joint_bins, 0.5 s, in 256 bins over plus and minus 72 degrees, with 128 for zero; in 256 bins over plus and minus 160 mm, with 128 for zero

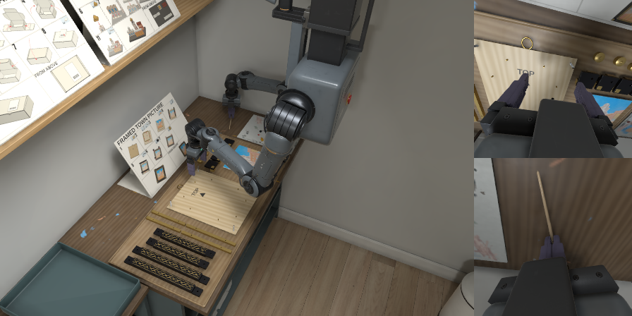R joints 27 15 14 51 -39 -78 -91, 539 -414 19, 0 1 -100, 94 34 0, 5. L joints 10 -2 -23 91 9 -101 14, 463 92 103, 0 0 -100, 0 -100 0, 94. Torso joints 557. Base. Camera -240 1229 1370, 30 -67 -68, -90 -43 2

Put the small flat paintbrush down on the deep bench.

128 129 127 126 129 130 127 95 128 128 128 128 128 128 128 255 128 128 128 128
